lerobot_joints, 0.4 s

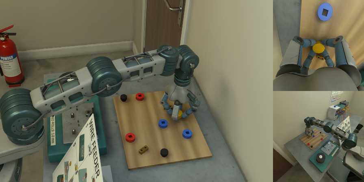R joints -13 2 68 31 -1 81 -138, 759 141 36, 0 0 -100, -86 51 0, 34, tips 0 -26 157, 27 0 157, 0 27 157, -27 0 157. Torso joints 583. Base. Camera 397 -698 959, 17 72 -67, 98 -21 2
{"j1.pos": -12.7, "j2.pos": 2.0, "j3.pos": 68.5, "j4.pos": 30.6, "j5.pos": -1.0, "j6.pos": 80.7, "j7.pos": -137.8, "grip.pos": 21, "thumb_x.pos": 0.0, "thumb_y.pos": -26.1, "thumb_z.pos": 156.9, "index_x.pos": 26.9, "index_y.pos": 0.0, "index_z.pos": 156.8, "middle_x.pos": 0.0, "middle_y.pos": 27.4, "middle_z.pos": 157.1, "ring_x.pos": -26.7, "ring_y.pos": 0.0, "ring_z.pos": 157.2, "t1.pos": 582.7, "forward.pos": 0.0, "left.pos": 0.0, "turn_left.pos": 0.0}

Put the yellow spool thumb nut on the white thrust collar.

{"j1.pos": -14.1, "j2.pos": 2.6, "j3.pos": 57.8, "j4.pos": 45.7, "j5.pos": 0.2, "j6.pos": 74.8, "j7.pos": -139.0, "grip.pos": 12, "thumb_x.pos": 0.0, "thumb_y.pos": -17.9, "thumb_z.pos": 153.6, "index_x.pos": 13.8, "index_y.pos": 0.0, "index_z.pos": 151.5, "middle_x.pos": 0.0, "middle_y.pos": 14.1, "middle_z.pos": 151.8, "ring_x.pos": -13.4, "ring_y.pos": 0.0, "ring_z.pos": 151.8, "t1.pos": 582.8, "forward.pos": 0.2, "left.pos": 0.0, "turn_left.pos": 0.0}
